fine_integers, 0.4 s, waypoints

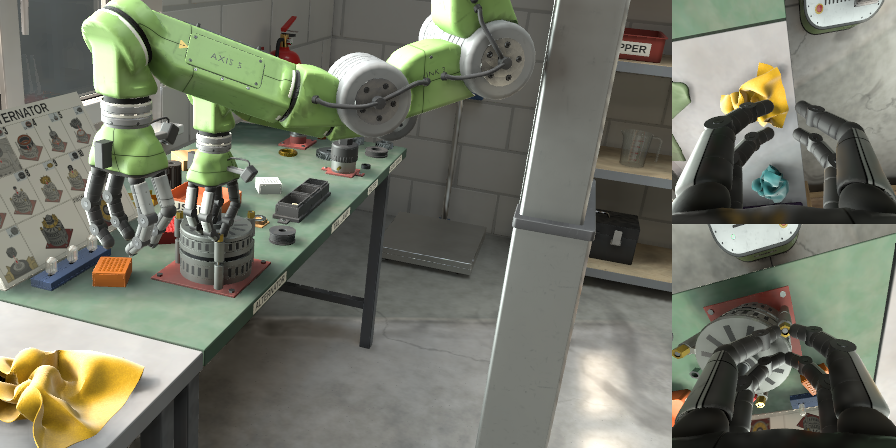R 458 57 115, 0 0 -100, 20 98 0, 7, tips 18 -10 146, 18 13 147, -18 6 146, -18 -4 146. L 393 412 240, 0 0 -100, -99 17 0, 23, tips 18 20 147, 18 -20 147, -18 -19 147, -18 19 147. Base. Camera -106 1170 614, 27 -90 -36, -95 -31 8
45751,5659,11508,3138,31243,31,741,1790,-1001,14603,1842,1339,14677,-1842,619,14559,-1842,-437,14555,39333,41174,24044,20227,-24014,-68,2317,1829,1963,14693,1842,-1954,14666,-1842,-1933,14656,-1842,1931,14650,0,0,0

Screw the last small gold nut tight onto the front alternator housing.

44820,4491,11491,15590,27255,0,0,1804,332,13959,1842,-796,13676,-1842,-1168,13643,-1842,1334,13566,39312,41140,24070,20234,-24021,-81,2333,1828,1959,14649,1842,-1943,14671,-1842,-1849,14619,-1842,1941,14645,13,-32,-1
